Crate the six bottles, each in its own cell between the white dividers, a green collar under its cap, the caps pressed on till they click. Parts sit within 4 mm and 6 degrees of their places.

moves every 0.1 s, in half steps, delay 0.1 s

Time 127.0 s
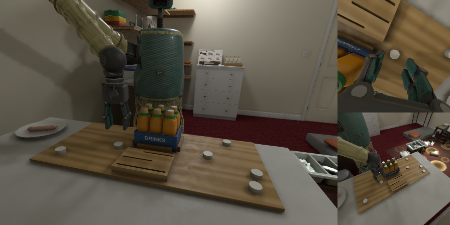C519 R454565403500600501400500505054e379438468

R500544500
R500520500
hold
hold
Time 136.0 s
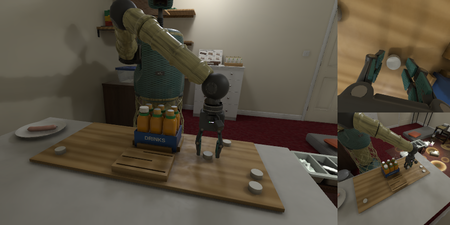C519 R539581390500600501402500521054e455462449

hold
hold
R500498500500500500460
R500500500500500500460
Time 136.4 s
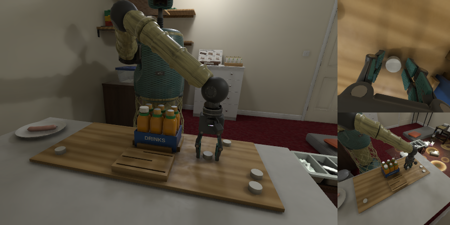C519 R539583390500600501402500521054e455464449

R500500500500500500460
R500500500500500500467
hold
hold
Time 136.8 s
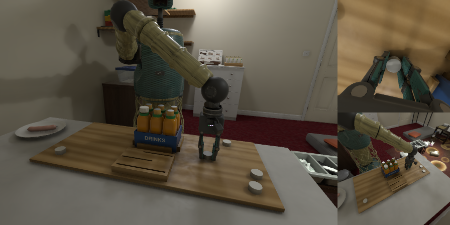C519 R539583390500600501402500521032e455464449

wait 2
R500476502
R498448502e490468508
R492416504e477452511
R484400507e469438517
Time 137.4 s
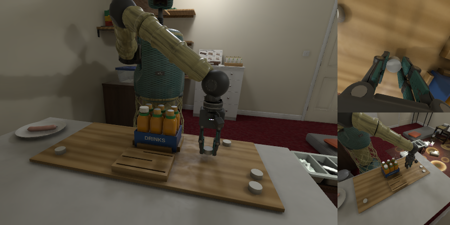C519 R539576390500600501402500521032e454460450

R473396513e461430520
R463398516e451432522
R449406522e441430525
R437416527e433432529
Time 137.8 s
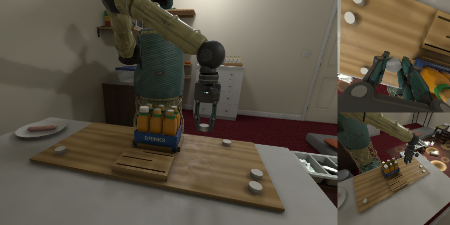C519 R533554393501600500402500521032e445445454

R426426535e425436531
R418436536e418440532
R414452538e416448532
R416468536502500502500e423460529
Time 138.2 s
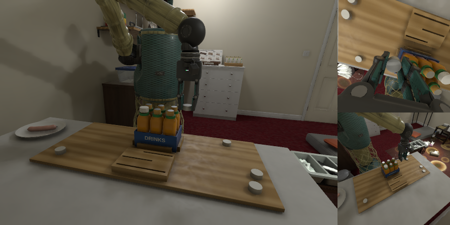C519 R517539400501600500402501521032e429431461

R435486529e441476521
R457498518
R480504509
hold
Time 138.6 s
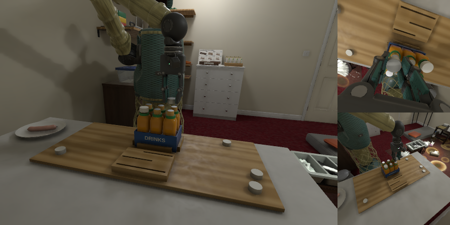C519 R504536405500600501402500521032e416425466

hold
hold
R500512498
R498526496
R500532498
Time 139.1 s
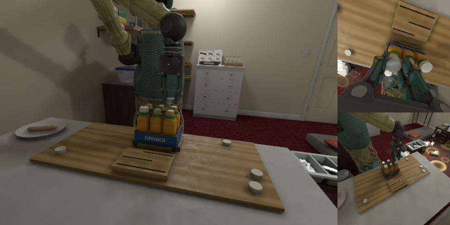C519 R504537405500600501402500521032e416425466

R500530500
R500528500e500514490
R500526500e498514490
R500526500e502512492
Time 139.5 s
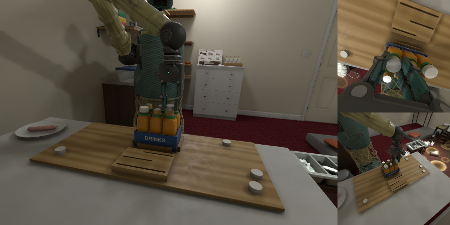C519 R504543405500600501402500521032e417428464

R500528500e504512492
R500528500
R500530500
hold
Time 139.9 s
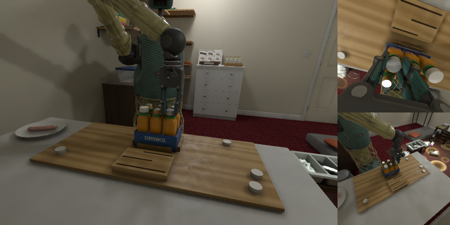C519 R504547405500600501402500521032e418430462

R498528500
R498516500
R500506500502500500510
R500502500
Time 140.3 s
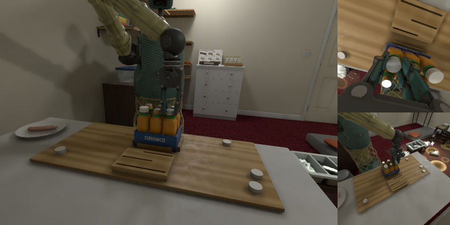C519 R504547405500600500402500521032e418429463

hold
hold
hold
hold
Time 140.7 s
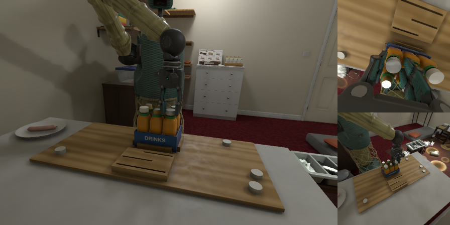C519 R504547405500600501402500521042e418429463

hold
R500476500
R504454500498500500512e493482512
R522444505e503480512
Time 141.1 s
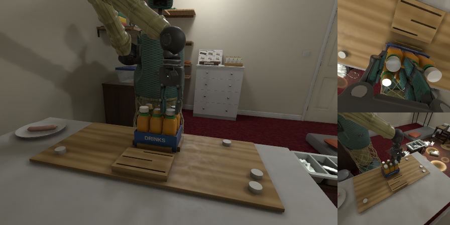C519 R504544405500600501402500521042e418428463

R542452508e524484509
R570480511e552496498
R593508514e575510489
R599530517e587522484
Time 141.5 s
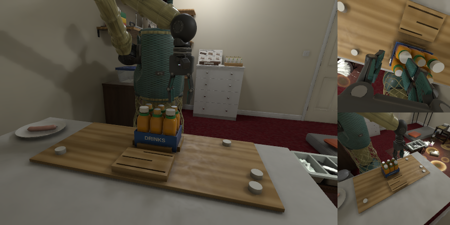C519 R518537407500600500402500521054e427426464

R597542518e587530484
R593550516e585536484
R591558514e583540484
R587562514e581544486
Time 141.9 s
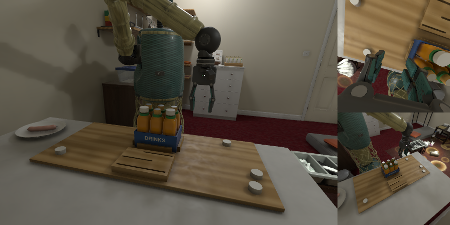C519 R536546410499600501402499521054e441431461

R585566516e579548488
R581568516
R577572514
R568576511
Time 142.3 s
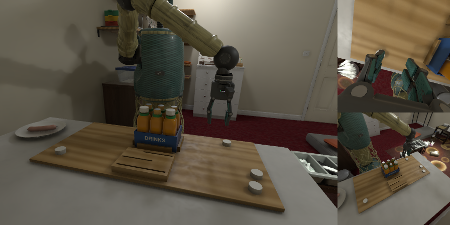C519 R554560413499600501402499521054e459442459

R556574509e554558490
R536558506
R516540503
R504520500
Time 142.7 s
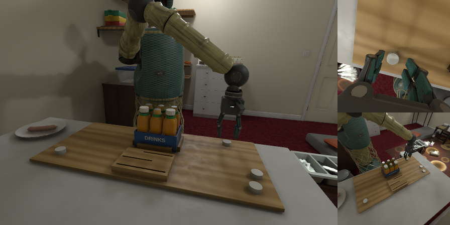C519 R564575415499600501402499521054e471453457

hold
hold
hold
R500508498
R500518498
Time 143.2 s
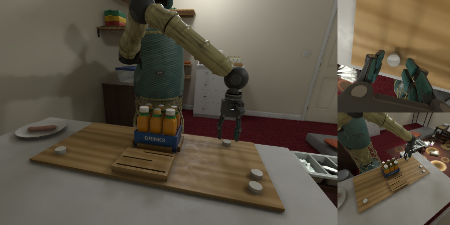C519 R565576415500600500402500521054e472454457

R500526498
R500528500
R500522502
R500514500500502500500
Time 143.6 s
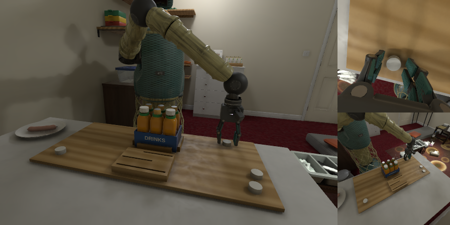C519 R565582415500600500402500521054e474457456

hold
R500502500
R500500500500500500460
R500500500500500500460
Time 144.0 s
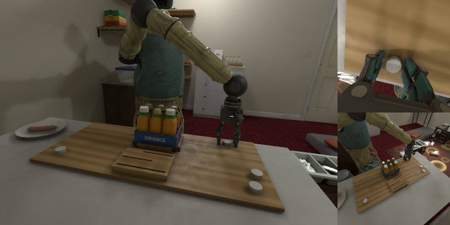C519 R565583414500600500402500522052e474459456

R500498500500500500460
R500498500500500500467
hold
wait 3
R496478502e488490499
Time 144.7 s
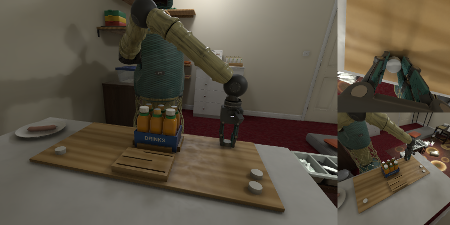C519 R565583414500600500402500522031e474458456

R488452501
R466430502
R446420506
R430418505e426430509
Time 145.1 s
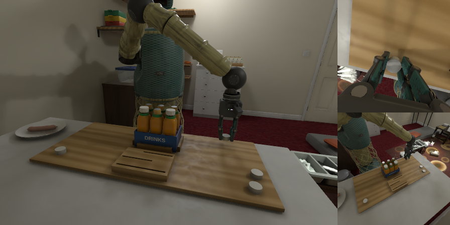C519 R561574415500600500402500522031e470452457

R422422504e418438508
R420426504e417440512
R418428506e419442516
R414432506e417444518
